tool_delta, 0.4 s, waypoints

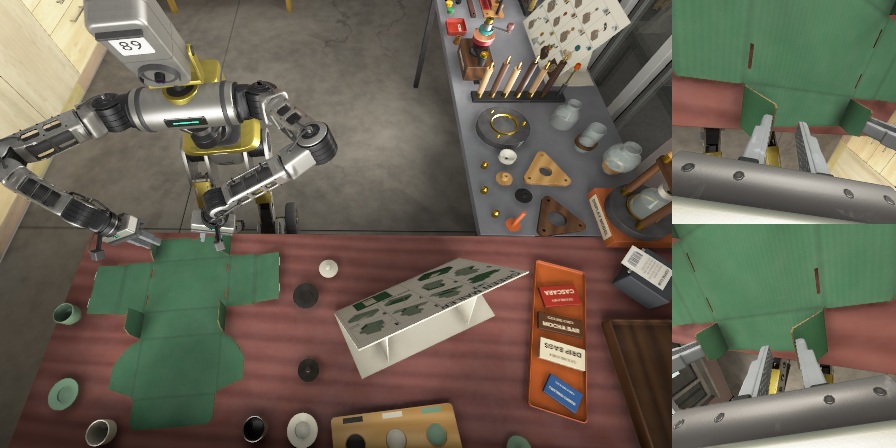R -572 926 428, 40 92 2, -91 40 -8, 30. L -398 926 441, -40 92 -3, -91 -40 -7, 30. Base. Camera 1014, -2 89 46, 100 3 0

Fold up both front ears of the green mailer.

R500490566489500500501 L501511566512500500501 B500500500
